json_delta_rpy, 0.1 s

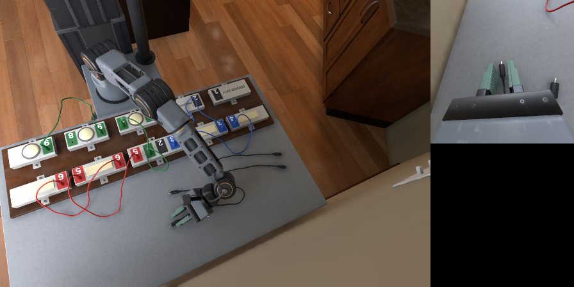R 668 51 24, 14 -87 -48, -99 -16 1, 22. Base. Camera 774 31 867, -33 26 -91, 41 91 11

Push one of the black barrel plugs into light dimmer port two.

{"arm": {"position": {"x": 0.5, "y": -2.5, "z": -3.8}}}
